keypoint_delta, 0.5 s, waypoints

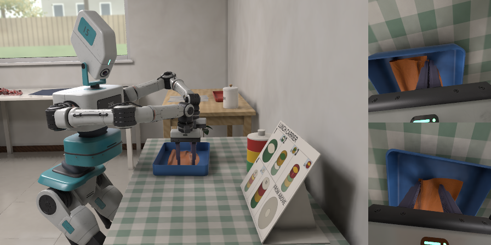R -4 551 1564, 0 100 6, -100 -1 7, 54. L 33 551 1785, -2 99 -10, 100 1 -7, 2. Base. Camera 571, -1 22 98, 100 3 0

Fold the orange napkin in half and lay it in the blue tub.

R513497499466506502488494501 L500502500496501500505501499 B500500500
